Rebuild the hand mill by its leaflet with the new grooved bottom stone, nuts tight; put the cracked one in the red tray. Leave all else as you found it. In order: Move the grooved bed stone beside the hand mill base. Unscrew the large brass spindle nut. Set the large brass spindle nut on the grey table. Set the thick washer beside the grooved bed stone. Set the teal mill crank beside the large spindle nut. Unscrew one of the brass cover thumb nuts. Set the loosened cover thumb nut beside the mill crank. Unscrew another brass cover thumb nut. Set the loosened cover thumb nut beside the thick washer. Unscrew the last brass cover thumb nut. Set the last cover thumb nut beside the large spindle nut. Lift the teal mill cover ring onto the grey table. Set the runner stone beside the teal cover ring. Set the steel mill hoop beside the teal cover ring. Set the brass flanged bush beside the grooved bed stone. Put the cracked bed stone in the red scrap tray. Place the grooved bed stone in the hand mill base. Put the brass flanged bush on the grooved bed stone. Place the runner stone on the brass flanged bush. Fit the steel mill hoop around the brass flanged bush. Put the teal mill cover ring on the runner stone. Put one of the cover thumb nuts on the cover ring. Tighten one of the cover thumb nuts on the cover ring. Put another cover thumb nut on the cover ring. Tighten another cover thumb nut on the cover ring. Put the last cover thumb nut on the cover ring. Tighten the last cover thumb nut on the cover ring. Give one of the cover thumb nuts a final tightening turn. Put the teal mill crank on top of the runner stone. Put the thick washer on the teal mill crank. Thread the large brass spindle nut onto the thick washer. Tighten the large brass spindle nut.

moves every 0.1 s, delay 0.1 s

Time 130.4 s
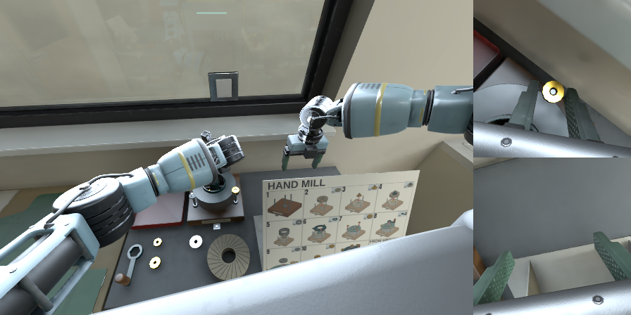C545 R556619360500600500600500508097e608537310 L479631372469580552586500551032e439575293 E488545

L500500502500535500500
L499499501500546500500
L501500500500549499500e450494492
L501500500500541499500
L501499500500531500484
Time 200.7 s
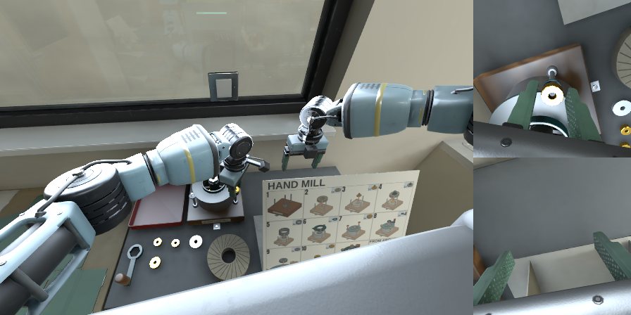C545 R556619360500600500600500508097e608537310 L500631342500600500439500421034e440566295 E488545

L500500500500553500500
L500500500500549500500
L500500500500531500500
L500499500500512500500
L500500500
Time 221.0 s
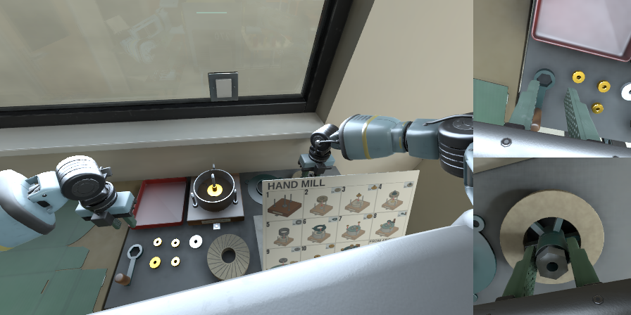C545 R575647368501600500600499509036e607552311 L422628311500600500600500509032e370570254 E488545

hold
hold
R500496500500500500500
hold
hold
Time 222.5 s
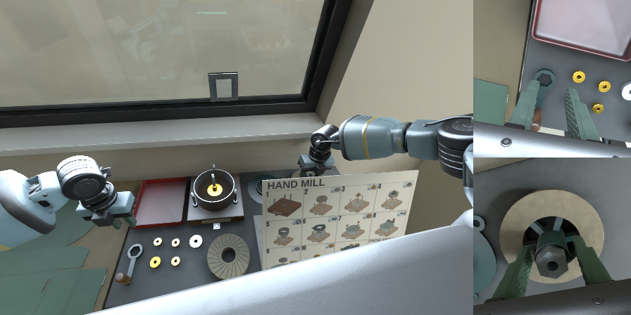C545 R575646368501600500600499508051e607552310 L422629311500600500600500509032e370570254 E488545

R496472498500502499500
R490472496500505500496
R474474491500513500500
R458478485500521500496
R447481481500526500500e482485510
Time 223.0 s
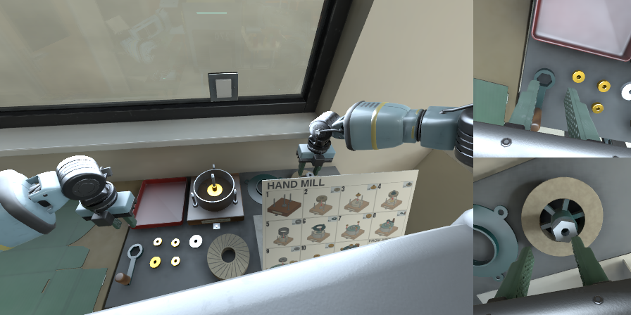C545 R564632364501600500599499490043e608544310 L421629311500600500600500509032e370570254 E488545

R444483479500528500496e477485512
R443484479500528500500e473487513
R442487478500529500495
R442488479500529500500
R442490478500529500496
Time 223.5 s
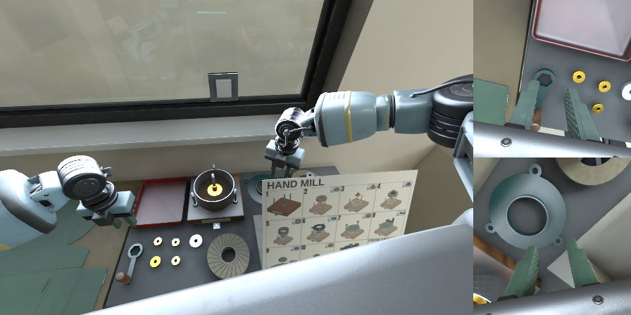C545 R533624353500600500581499441034e593538318 L421629311500600500600500509032e370570254 E488545

R442491479501529500500
R441492479501530500496e455493511
R441495478501530500500e452494509
R441498478501529500496e450498506
R441503479501529500500e448503503
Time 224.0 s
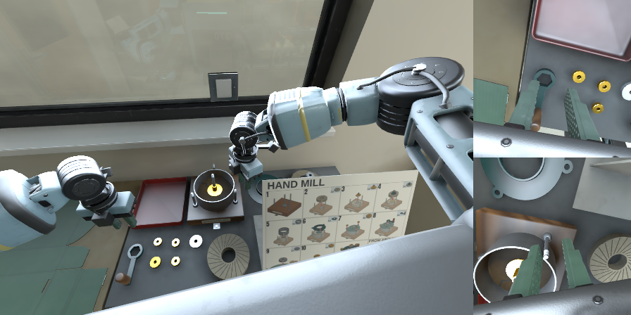C545 R501621341501600500539500408022e569536323 L422629311500600500600500509032e370570254 E488545

R446509480501527500500e450507500
R460517485500520500500e461512498
R476519491500512501500
R490514497501506501500
R498506499
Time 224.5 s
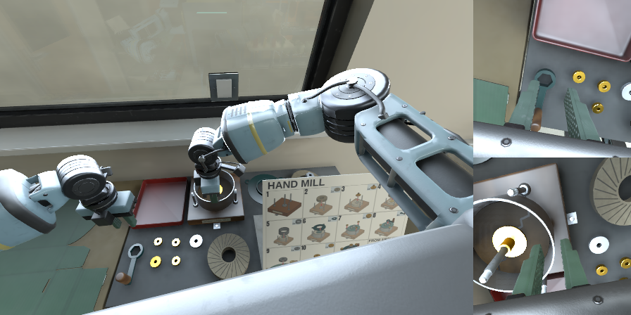C545 R482629334500600500508500400022e551541322 L422629311500600500600500509032e371570254 E488545

hold
hold
R500506500
R499512500
R499516500499500500500
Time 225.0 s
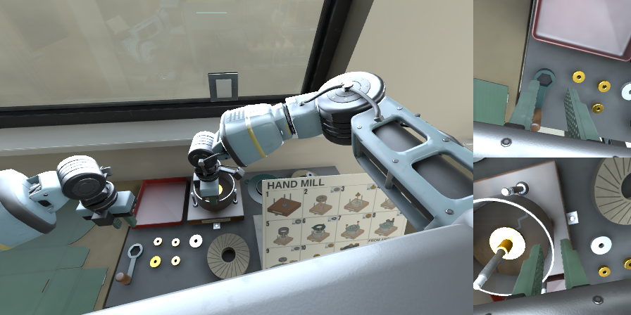C545 R482631335500600500508500400022e550543323 L421629311500600500600500509032e370570254 E488545

R499515500
R500512500
R501509500
hold
hold
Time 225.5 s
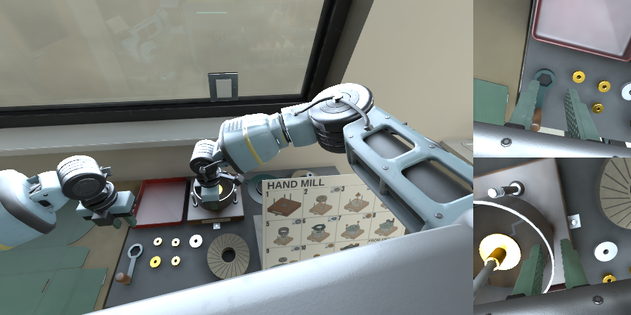C545 R482637335500600500508500400022e549547322 L421629311500600500600500509032e370570254 E488545

hold
R500500500500500500478
hold
hold
hold
hold
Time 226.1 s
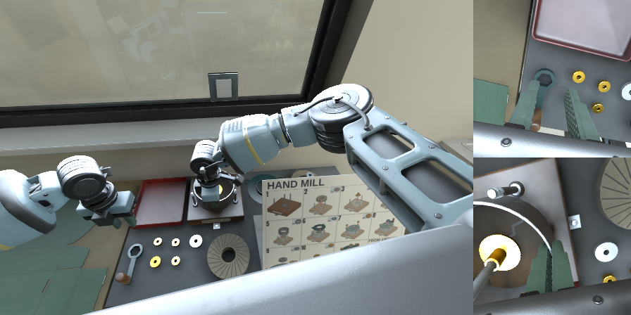C545 R482637335500600500508500400003e549547322 L421629311500600500600500509032e370570254 E488545

hold
R500496500503499500500
R501489500506499500500
R500474501
R500462501
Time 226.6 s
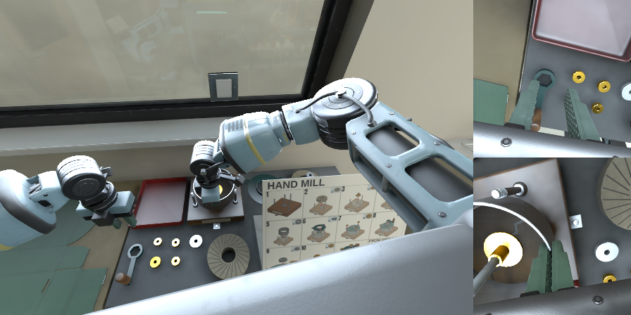C545 R483632334500600505509505400003e550542322 L422629311500600500600500509032e370570254 E488545

R500454501501500500500
R502455500501499500500
R513459500501493500500e519471498
R528466498500485500500
R544474500500477500500
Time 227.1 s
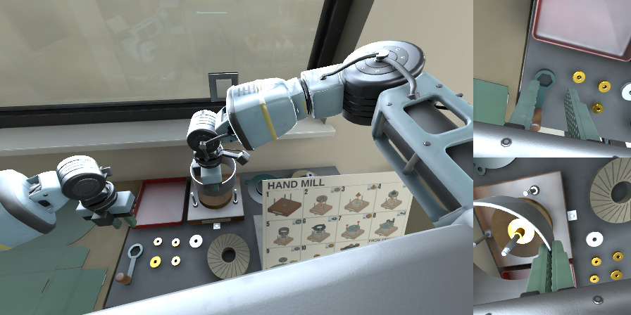C545 R488610334499600505520505402003e560528322 L422629311500600500600500509032e371570254 E488545

R554482503500471500500
R558490508500469500500
R558496514500469500500e558501489
R556503520500469500500e552505487
R554508524499469500500e545511486
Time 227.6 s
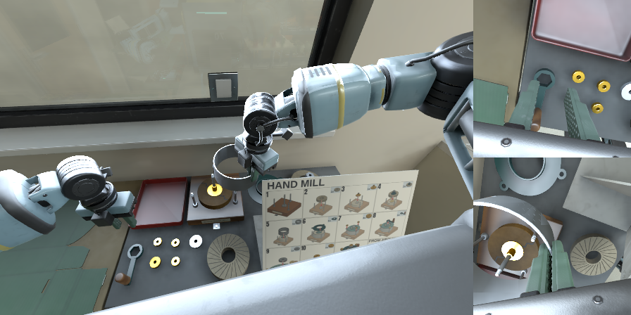C545 R519606339496600504570506429003e591527317 L422629311500600500600500509032e370570254 E488545

R549514528500471500500e537514487
R547520531500473501500e528516490
R541529531500476501500
R537534531501479501500
R529541527501483500500
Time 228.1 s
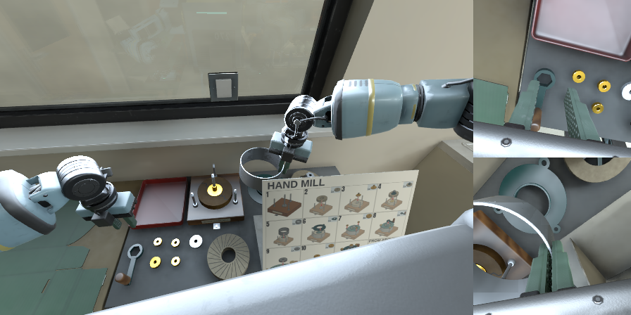C545 R543618355494600502595506469003e604537312 L422629311500600500600500509032e370570254 E488545

R522548521501486500500
R512547513501491501500
R505541506501496501500
R501530502e492514504
R499519500e494508503
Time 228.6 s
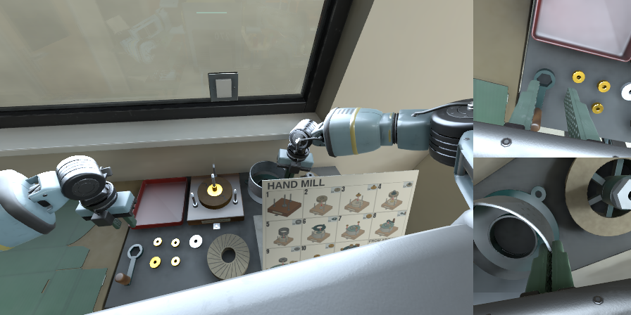C545 R550642362495600501598505482003e601549314 L422629311500600500600500509032e370570254 E488545

R498511500e496506501
R499509499e497506501
R500505500500500501500
hold
hold
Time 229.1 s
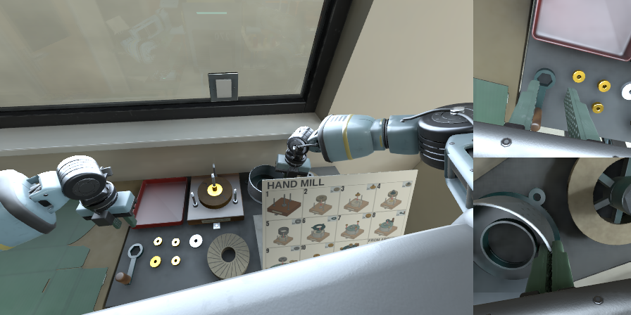C545 R550645363494600502598506482003e600551315 L422629311500600500600500509032e371570254 E488545

hold
R500500501500500500500
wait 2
R500500500
R500499500500500500500
hold
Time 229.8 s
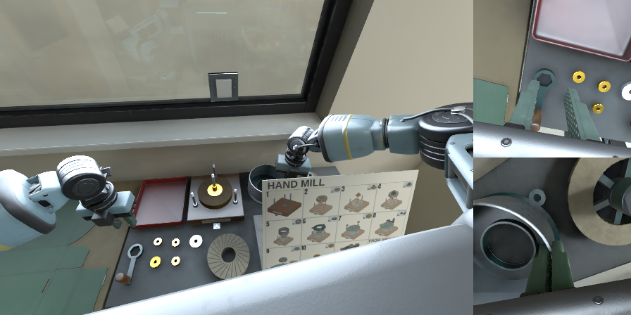C545 R550645363495600502598505483003e600551315 L422629311500600500600500509032e370570254 E488545

hold
hold
R500499500500500501517
R500500500
hold
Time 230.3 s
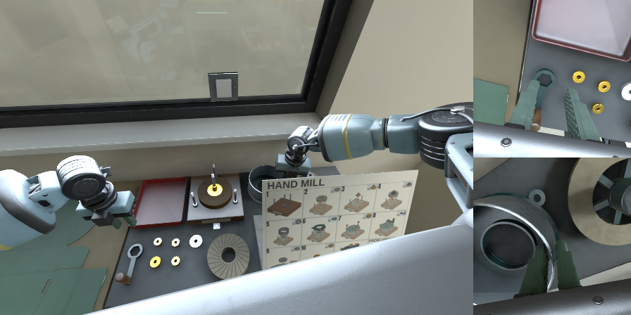C545 R550645363495600502598505483020e600551315 L421629311500600500600500509032e370570254 E488545

hold
hold
hold
R500490499499500501500 L509494506
R502478498499499501509 L519486513
R514467500500496499500 L531478521
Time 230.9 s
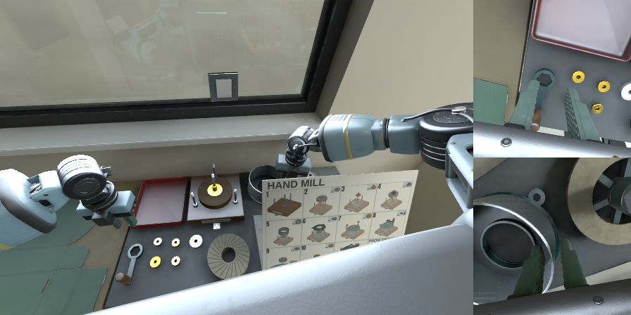C545 R550642362494600501598506483020e602549314 L424627313500600500600500509032e373570258 E488545

R529462501499492498519 L540475526
R542461503499488497500 L544474530
R548465503499485497508 L546475531
R543474501499487497500 L547478532
R532482501499491498500 L547482532e544488537
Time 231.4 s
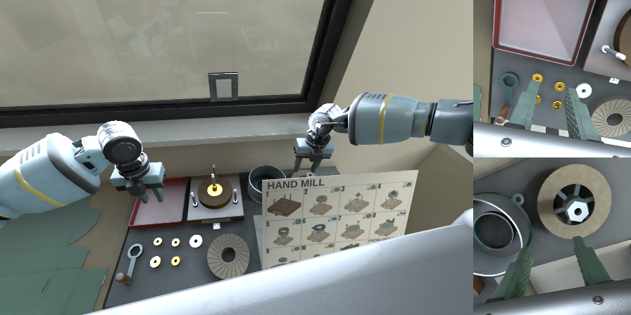C545 R568623363498600500600502502051e615541305 L446614328500600500600500509032e391568279 E488545

R517491501500495499500 L548487533
R506497501500498499500 L548494533
L547506532
L544519530
L536535524
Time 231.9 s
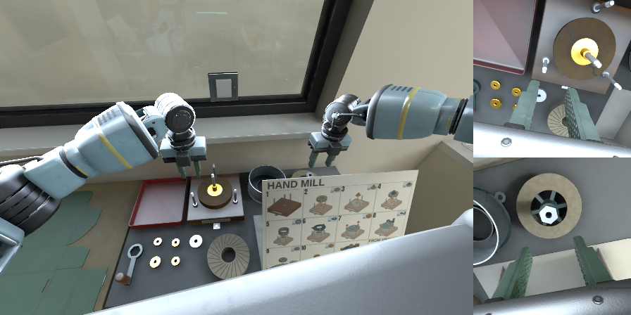C545 R575619363500600500600500509051e617540304 L471612345500600500600500509032e419565293 E488545

L524546517
R499500500 L512544509
L504535504
L500519502e502505499
Re499496501 Le499500500
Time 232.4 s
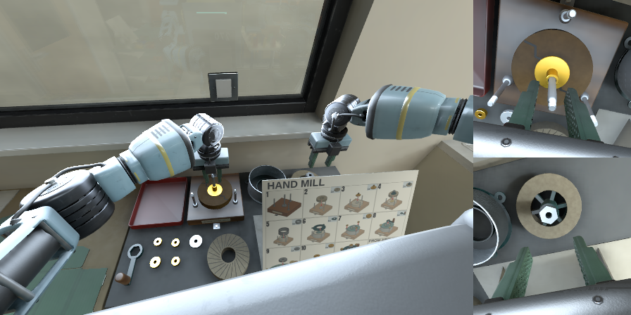C545 R575619363500600500600500509051e617540304 L481631351500600500600500509032e431571293 E488545

hold
hold
L500510499
L500518499
L500519499
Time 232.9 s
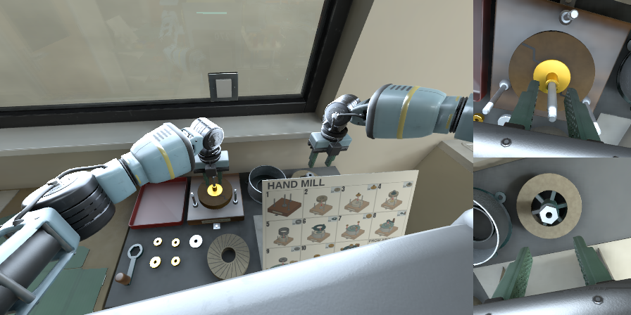C545 R575619363500600500600500509051e617539304 L481634351500600500600500509032e431573293 E488545

L500515500500501500500
L500509500
L500503500500500500500
hold
hold
L499500500500500500476
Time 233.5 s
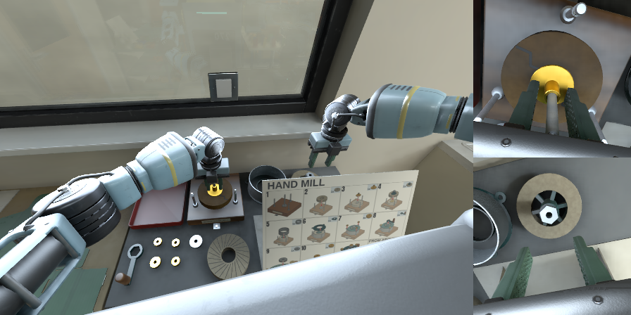C545 R575619363500600500600500509051e617539304 L481640351500600500600500508032e432575292 E488545

hold
hold
hold
hold
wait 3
L500490500
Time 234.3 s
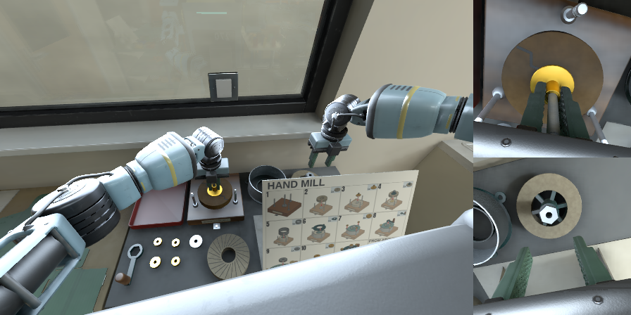C545 R575619363500600500600500509051e617539304 L481640351500600500600500508017e432575292 E488545

L500478500
L500465500
L500458500
L500454500e494477506
L500457498e494477505
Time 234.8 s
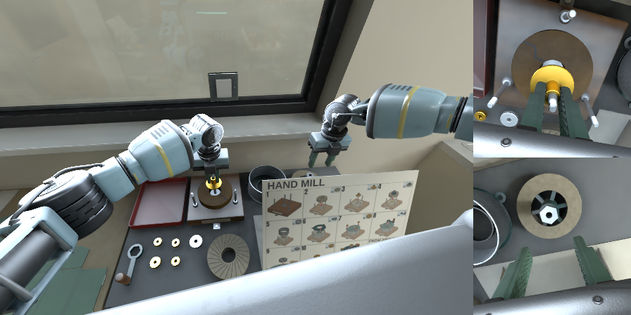C545 R575619363500600500600500509051e617539304 L481624351500600500600500508017e429567294 E488545

L498469491
R500500500 L497483482
L494500466
L492513453
L490522446
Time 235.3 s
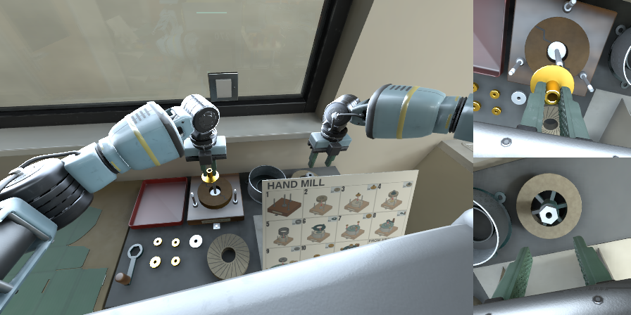C545 R575620363500600500600500509051e617539304 L479614340500600501600500509017e417568292 E488545

L490525446e468521481
L491529447e471520480
L491531448
L491532448
L491532450
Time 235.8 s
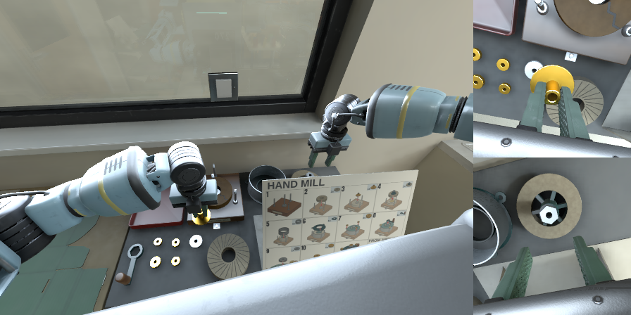C545 R575619363500600500600500509051e617539304 L473629312500600500600500508017e402580281 E488545

L492535451
L492536454
L494535463
L496533475
L498526487e498509491
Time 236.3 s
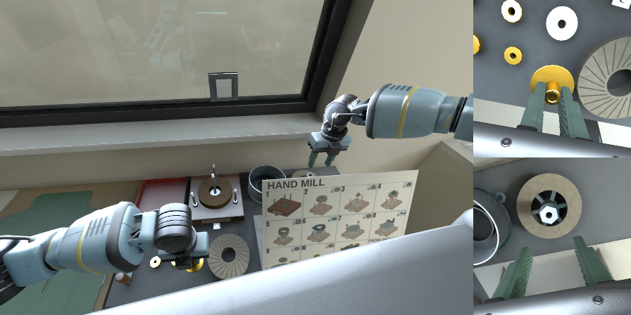C545 R575619363500600500600500509051e617539304 L470647289500600500600500508017e395591269 E488545

L499519496
L500512501
L500509500
L500505501
hold
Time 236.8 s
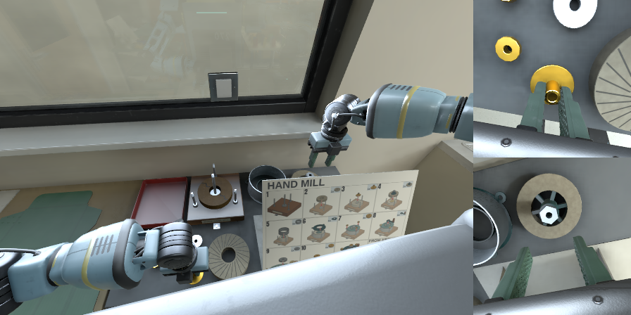C545 R575619363500600500600500509051e617539304 L469655287500600500600500508017e395592268 E488545

hold
hold
L500500500
hold
L500500501
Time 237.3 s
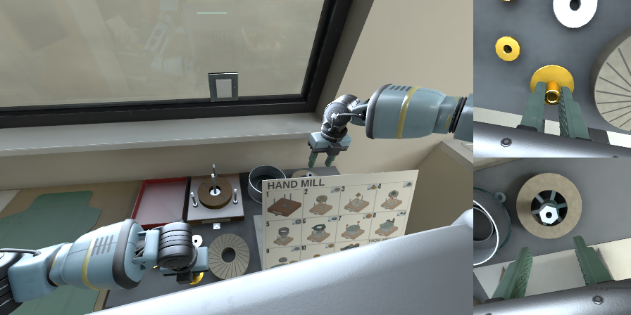C545 R575620363500600500600500509051e617539304 L469655286500600500600500508017e395592267 E488545

hold
L500500500
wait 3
L500500500500500500516
hold
hold
